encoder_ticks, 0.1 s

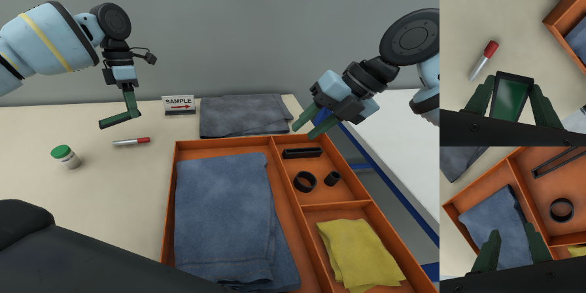R joints 113 30 -66 88 101 -92 53, 545 -88 181, -7 41 -91, 9 -90 -42, 37. L joints 127 51 -90 75 104 -110 -14, 530 383 152, -29 -7 -95, -62 -75 24, 51. Torso joints 375. Base. Head 16 48. Camera 201 22 455, 64 19 -74, 28 -96 0
3335,2390,1295,3047,3193,999,2651,37,3489,2633,1018,2904,3234,798,1885,51,375,0,0,2048,2231,2595

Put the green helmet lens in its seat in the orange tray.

3318,2389,1306,3053,3202,1024,2654,37,3481,2598,1017,2901,3312,827,1996,43,378,0,0,2048,2229,2595
